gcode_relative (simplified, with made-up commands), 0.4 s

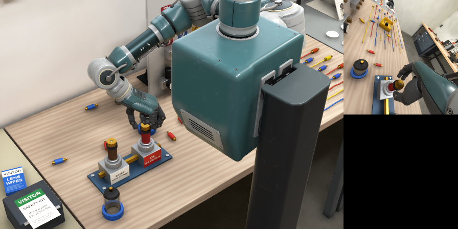R 409 -75 139, -1 0 -100, -62 -78 0, 39, tips 15 20 124, 24 73 125, 6 74 125, -10 40 66, -22 39 60. Base. Camera -480 708 1136, 55 -55 -63, -71 -71 1

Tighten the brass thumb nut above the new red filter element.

G91 G1 X-1.7 Y0.4 Z0.1 A0.1 B-0.1 C45.9 S38.8
